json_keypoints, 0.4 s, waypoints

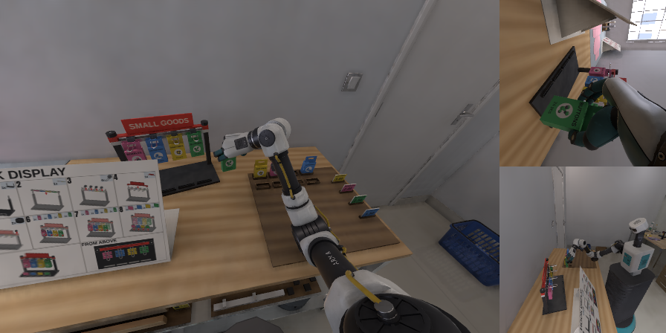R 607 -266 173, 72 -5 -70, 8 100 2, 51, tips 15 14 124, 24 80 126, 6 80 125, -10 43 56, -22 42 51. Base. Head -31 33. Camera 128 -50 539, 65 -43 -62, -51 -86 6
{"arm": {"points": [520.6, -260.4, 256.4, 603.5, -301.4, 172.0, 609.6, -230.3, 173.6], "thumb": [15.4, 13.6, 124.2], "index": [24.3, 79.8, 125.7], "middle": [6.0, 80.2, 125.1], "ring": [-10.2, 42.8, 56.0], "little": [-22.0, 42.1, 51.0]}, "base": [0.0, 0.0, 0.000], "head": [-0.538, 0.568]}

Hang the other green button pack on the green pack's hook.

{"arm": {"points": [595.3, -170.3, 257.9, 682.6, -207.2, 179.0, 688.6, -150.5, 179.6], "thumb": [15.6, 24.7, 123.3], "index": [23.8, 73.2, 124.8], "middle": [5.4, 75.1, 124.2], "ring": [-10.4, 43.0, 55.7], "little": [-21.5, 41.8, 51.2]}, "base": [-0.1, 0.0, 0.000]}
